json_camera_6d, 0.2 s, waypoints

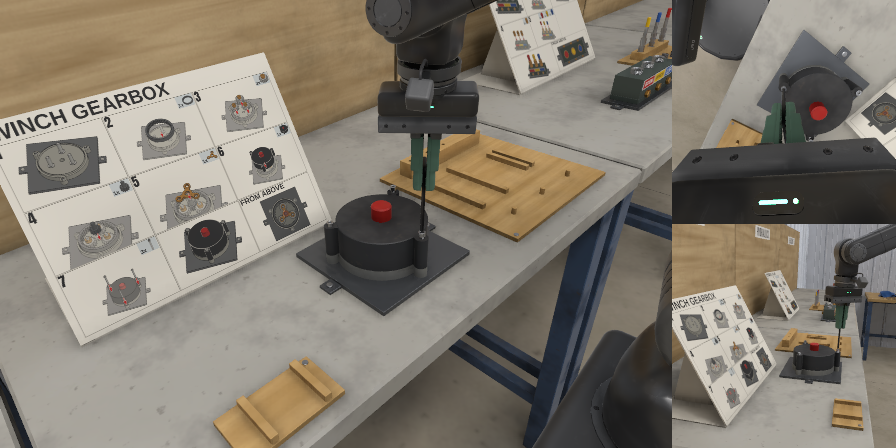R 112 -57 638, 6 82 57, -98 -4 17, 4. Camera 464, -6 -83 -55
{"arm": {"position": [0.112, -0.057, 0.638], "rotation": [-0.165, 0.572, -0.803, -0.984, -0.044, 0.172], "gripper": 0.004}}

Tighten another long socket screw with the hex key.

{"arm": {"position": [0.113, -0.057, 0.638], "rotation": [0.291, 0.532, -0.795, -0.955, 0.213, -0.207], "gripper": 0.000}}
